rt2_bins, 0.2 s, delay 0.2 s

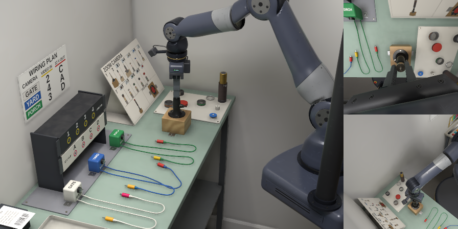R 564 180 138, 0 0 -100, 78 -62 0, 24. Camera -671 1115 912, 70 -52 -49, -60 -80 0

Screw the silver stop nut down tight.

0 128 128 128 128 127 114 174
